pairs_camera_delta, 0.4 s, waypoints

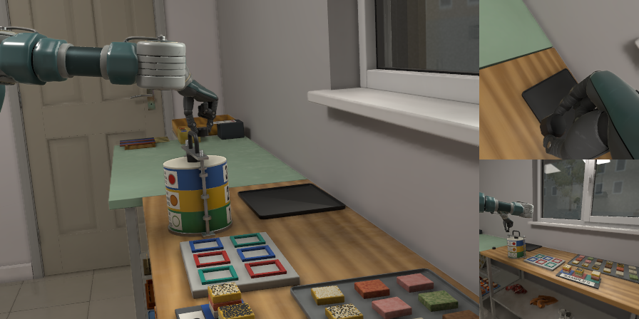R -101 -83 1645, 8 98 19, 78 -18 60, 15, tips 15 26 124, 15 67 125, 7 45 62, -10 42 56, -22 42 51. Base. Camera 1272, -7 -98 -18

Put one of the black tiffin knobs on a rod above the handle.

position x=-28 y=-11 z=-78 rotation rx=-1.2 ry=-15.8 rz=-2.5 grip=-15 thumb thumb_x=+1 thumb_y=+12 thumb_z=-3 index index_x=+1 index_y=-12 index_z=-3 middle middle_x=+0 middle_y=-1 middle_z=+1 ring ring_x=+0 ring_y=+0 ring_z=+0 little little_x=+1 little_y=-1 little_z=+1 | base forward=+0 left=+0 turn_left=+0.0
